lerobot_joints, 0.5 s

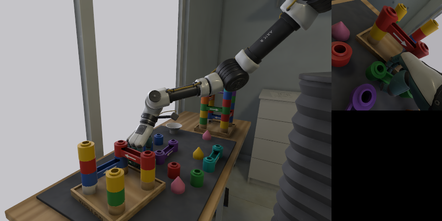R joints 11 39 61 72 -55 -62, 419 -481 32, 0 1 -100, 87 49 0, 30, tips 15 24 124, 24 69 125, 7 68 125, -10 40 66, -21 40 59. Torso joints 457. Base. Camera 684 106 410, -51 -82 -27, -85 52 2
{"j1.pos": 10.7, "j2.pos": 38.5, "j3.pos": 60.5, "j4.pos": 71.9, "j5.pos": -55.4, "j6.pos": -61.7, "grip.pos": 31, "thumb_x.pos": 15.3, "thumb_y.pos": 23.7, "thumb_z.pos": 124.0, "index_x.pos": 23.8, "index_y.pos": 69.2, "index_z.pos": 125.3, "middle_x.pos": 6.7, "middle_y.pos": 68.2, "middle_z.pos": 125.3, "ring_x.pos": -9.7, "ring_y.pos": 40.0, "ring_z.pos": 66.4, "little_x.pos": -21.1, "little_y.pos": 39.5, "little_z.pos": 59.0, "t1.pos": 456.8, "forward.pos": 0.0, "left.pos": 0.0, "turn_left.pos": 0.0}

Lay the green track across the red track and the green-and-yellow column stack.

{"j1.pos": 10.7, "j2.pos": 38.5, "j3.pos": 60.6, "j4.pos": 71.6, "j5.pos": -55.5, "j6.pos": -61.5, "grip.pos": 11, "thumb_x.pos": 18.2, "thumb_y.pos": 53.3, "thumb_z.pos": 113.8, "index_x.pos": 21.8, "index_y.pos": 53.5, "index_z.pos": 120.8, "middle_x.pos": 6.1, "middle_y.pos": 52.7, "middle_z.pos": 119.1, "ring_x.pos": -9.7, "ring_y.pos": 40.0, "ring_z.pos": 62.4, "little_x.pos": -20.2, "little_y.pos": 39.5, "little_z.pos": 55.6, "t1.pos": 456.8, "forward.pos": 0.2, "left.pos": 0.1, "turn_left.pos": 0.0}
